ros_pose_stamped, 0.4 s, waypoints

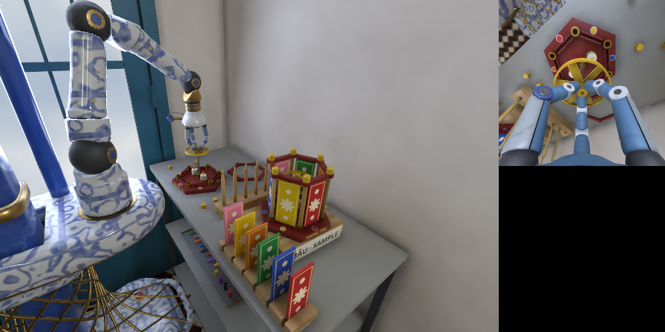R 410 114 165, 0 0 -100, 90 44 0, 9, tips 0 -11 145, 11 6 146, -12 7 146. Base. Camera 55 -745 542, 52 72 -46, 81 -58 2
pose: {position: {x: 0.4104, y: 0.1139, z: 0.1648}, orientation: {x: -0.531, y: -0.847, z: 0.001, w: 0.002}}
gripper: {position: 0.0093}
thumb: {thumb_x: 0.0000, thumb_y: -0.0114, thumb_z: 0.1455}
index: {index_x: 0.0106, index_y: 0.0061, index_z: 0.1459}
middle: {middle_x: -0.0125, middle_y: 0.0072, middle_z: 0.1460}
base: {forward: 0.0000, left: 0.0000, turn_left: 0.000}

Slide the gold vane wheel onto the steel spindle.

pose: {position: {x: 0.4102, y: 0.1139, z: 0.1540}, orientation: {x: -0.531, y: -0.847, z: 0.000, w: 0.002}}
gripper: {position: 0.0000}
thumb: {thumb_x: 0.0000, thumb_y: -0.0084, thumb_z: 0.1445}
index: {index_x: 0.0066, index_y: 0.0041, index_z: 0.1439}
middle: {middle_x: -0.0085, middle_y: 0.0042, middle_z: 0.1440}
base: {forward: 0.0000, left: 0.0001, turn_left: 0.000}
